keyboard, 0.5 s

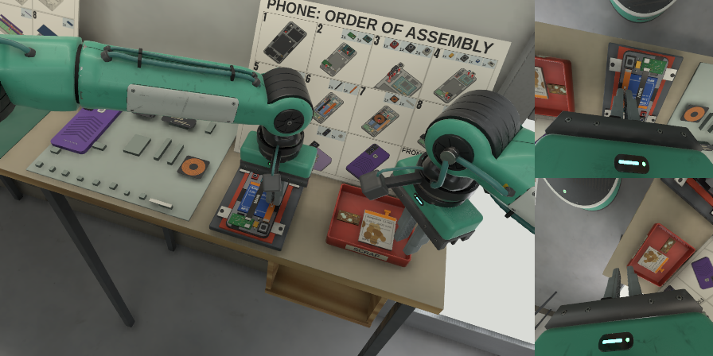R 222 484 299, 0 100 0, -37 0 93, 13. L 37 556 427, 0 100 -1, -95 0 32, 4. Camera 594, 3 77 64, 100 -5 0

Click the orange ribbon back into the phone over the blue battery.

L> a1 f10 s1 z3
